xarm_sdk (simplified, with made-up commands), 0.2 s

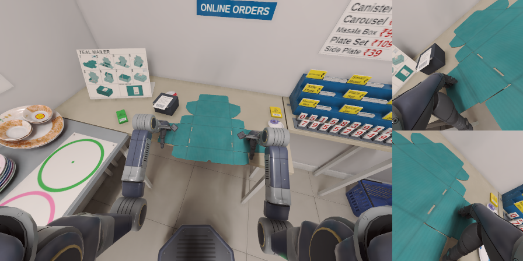R 499 -268 871, -7 0 -100, 99 -15 -7, 96, tips 15 -12 123, 21 106 124, 5 107 125, -13 107 122, -28 104 102. L 563 159 871, -7 1 -100, -99 15 7, 96, tips 15 12 123, 21 -106 124, 3 -109 125, -13 -107 122, -28 -104 102. Base. Head 0 50. Camera 110 -1 1470, 64 0 -77, 0 -100 0
right.set_servo_cartesian([498.7, -268.4, 871.3, -175.8, 0.4, 81.2])
right.set_gripper_position(850)
right.move_thumb(15.0, -12.1, 123.0)
right.move_index(21.1, 105.7, 124.2)
right.move_middle(4.8, 106.5, 125.1)
right.move_ring(-12.5, 106.7, 121.6)
right.move_little(-28.2, 104.4, 102.2)
left.set_servo_cartesian([563.3, 158.7, 870.9, 176.0, 0.0, -98.4])
left.set_gripper_position(850)
left.move_thumb(15.1, 12.0, 123.1)
left.move_index(21.1, -105.7, 124.2)
left.move_middle(3.4, -109.1, 124.7)
left.move_ring(-12.5, -106.9, 121.5)
left.move_little(-28.1, -104.4, 102.2)
base.move(0.0, 0.0, 0.0)
head.move(-0.1, 50.1)

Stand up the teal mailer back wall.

right.set_servo_cartesian([475.5, -263.3, 869.7, -175.2, 0.0, 79.7])
right.move_thumb(14.9, -12.0, 123.1)
right.move_middle(4.8, 102.5, 126.1)
right.move_ring(-12.6, 106.7, 121.6)
left.set_servo_cartesian([551.9, 159.6, 867.3, 174.9, -0.2, -100.4])
left.move_middle(3.4, -103.1, 126.7)
base.move(0.0, 0.1, 0.0)
